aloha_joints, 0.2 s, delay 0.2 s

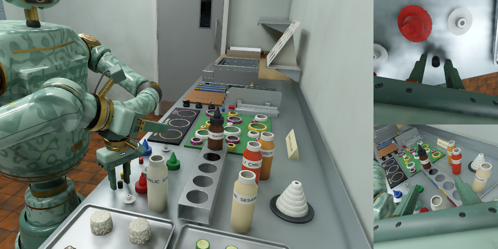R joints 61 68 -46 119 -88 49 -35, 495 -180 1145, 45 80 -41, 87 -49 0, 72. L joints 70 -3 -85 92 104 -118 -78, 356 -93 898, -1 -1 -100, -49 -87 1, 35. Torso joints 343. Base. Camera 716 -713 1387, -23 89 -39, 97 26 2
[1.223, -0.048, -1.482, 1.601, 1.814, -2.067, -1.356, 0.32, 1.059, 1.184, -0.801, 2.075, -1.535, 0.850, -0.614, 0.66, 0.343, 0.000, 0.000, 0.000]

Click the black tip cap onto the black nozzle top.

[1.224, -0.050, -1.481, 1.600, 1.816, -2.068, -1.356, 0.06, 1.059, 1.184, -0.801, 2.075, -1.534, 0.849, -0.615, 0.66, 0.343, 0.000, 0.000, 0.000]
